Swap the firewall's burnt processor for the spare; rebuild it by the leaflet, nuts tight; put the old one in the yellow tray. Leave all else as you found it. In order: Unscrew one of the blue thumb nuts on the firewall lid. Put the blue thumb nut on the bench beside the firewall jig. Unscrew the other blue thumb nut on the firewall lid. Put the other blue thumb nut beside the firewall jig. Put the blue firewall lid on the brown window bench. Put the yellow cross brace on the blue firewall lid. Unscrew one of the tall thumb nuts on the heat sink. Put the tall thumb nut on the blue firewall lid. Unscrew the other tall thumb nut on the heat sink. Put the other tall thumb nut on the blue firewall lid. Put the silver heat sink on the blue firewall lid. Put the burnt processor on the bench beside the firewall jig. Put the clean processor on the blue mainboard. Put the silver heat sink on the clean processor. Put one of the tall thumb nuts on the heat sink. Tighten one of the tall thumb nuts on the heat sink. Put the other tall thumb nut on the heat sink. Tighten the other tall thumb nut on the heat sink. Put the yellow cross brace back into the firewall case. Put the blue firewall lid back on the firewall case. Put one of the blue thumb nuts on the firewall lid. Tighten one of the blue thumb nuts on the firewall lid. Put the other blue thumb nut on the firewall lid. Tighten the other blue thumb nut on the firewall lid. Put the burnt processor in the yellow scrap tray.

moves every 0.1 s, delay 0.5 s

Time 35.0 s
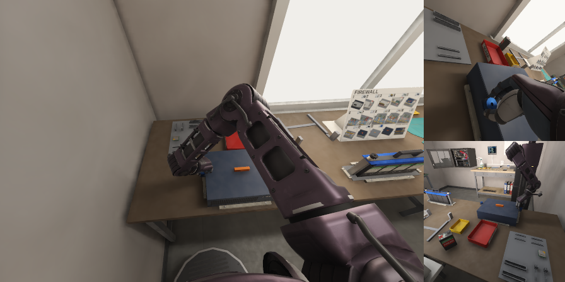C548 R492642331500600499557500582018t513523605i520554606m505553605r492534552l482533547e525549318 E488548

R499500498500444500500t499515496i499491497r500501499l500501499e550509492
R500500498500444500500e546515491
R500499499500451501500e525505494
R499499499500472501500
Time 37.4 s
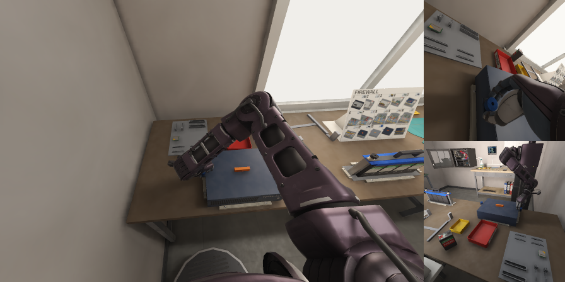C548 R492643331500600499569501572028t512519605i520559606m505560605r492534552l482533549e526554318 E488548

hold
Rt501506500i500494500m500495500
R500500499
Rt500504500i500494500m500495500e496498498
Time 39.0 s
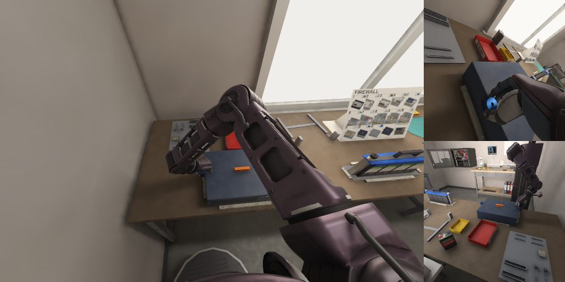C548 R492643331500600500568500574018t513523605i520554606m505553605r492534553l483533548e520549316 E488548

R499500498500444500500r500501498l500501498
R500500498500444500500e553510492
R500500499499444500500
R501500499500448501500t502514496m500493497r500501499l500501499e529507493
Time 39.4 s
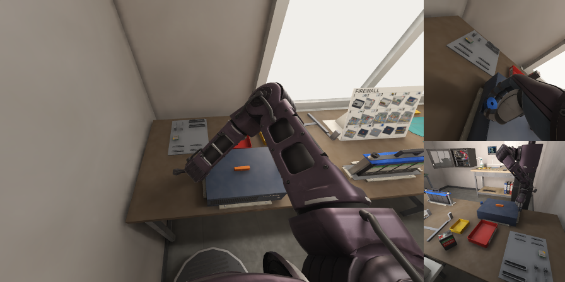C548 R491642330500600499494501600018t513524605i520554606m505554605r492534550l482533545e541552319 E488548

R499500499500467501500
hold
R499500499500498500500
hold
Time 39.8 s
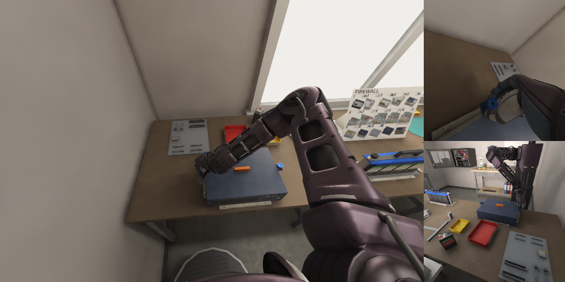C549 R491642330501600500423501564017t512524604i520555606m505554605r492535548l482534544e558552316 E488548

Rt501511497i499492498m500494498
Rt500504499i500497499m500498499
R499500499499505500500t500499500i500501500m500501500
R499500498499524500500t500497500i500503500m500503500
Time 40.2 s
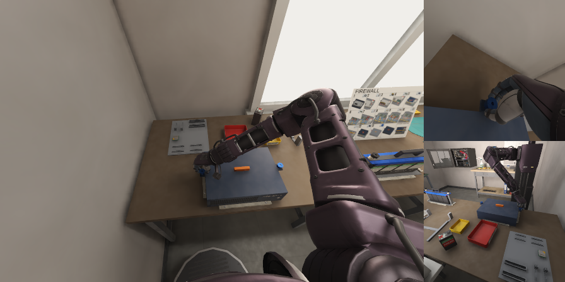C549 R491642330500600501408500538018t512524604i520555606m505554605r492536548l482535543e561553315 E488548

R499500499500544500500t500496500i500505500m500505500
R501500500500555500500e502540495
R500500500500557500500m500502500
R498500500500557500500m500499500r500500501l500500501e467519506
R498500499500557499500m500499500l500499503e446494513
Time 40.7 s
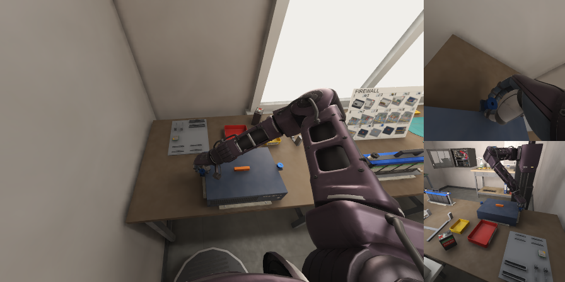C548 R491642330500600500410500543021t512522605i520556606m505555605r492536548l482535543e564556315 E488548

R498500499500557499500t501500500m501500500r500498505l501498503e424463515
R500499500501558499500m500501500r500499504l501499504e417454508
R501498502502558498500e429464499
R501497501501557498500r500500502l500500502e446480494
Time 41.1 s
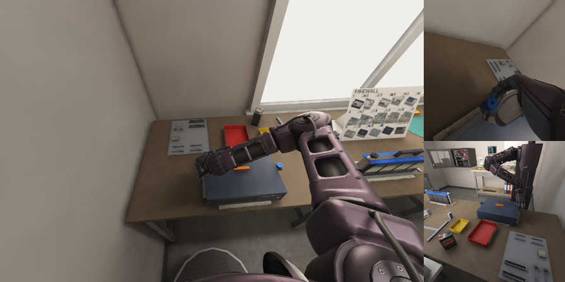C548 R491643330500600499465501594028t512519604i521560606m505560605r492536548l482535543e559570315 E488548

R500497500500558499500
R499498499500554500500r500500502l500500502
R499500499500534500500i499499499
R499499499501513499500
